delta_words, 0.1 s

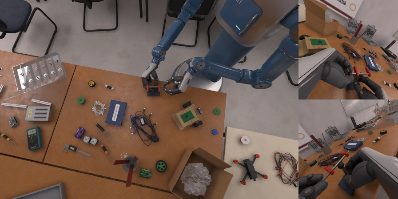R 29 1159 380, 30 50 -81, -94 -1 -34, 7, tips 21 50 176, 33 77 178, 9 80 177, -15 61 80, -31 59 72. L 117 1089 378, -86 50 4, -4 -15 99, 9, tips 22 -51 176, 34 -82 178, 9 -81 177, -14 -58 81, -31 -59 73. Camera 1977, 0 97 25, 100 0 0

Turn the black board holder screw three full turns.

R right 0 close 7t501515495i499494497m499492497r500500500l501500500 L left 1 down 2 away 1 tipnear 20 close 9t500487496i498508497m500506498r500499499l500500499
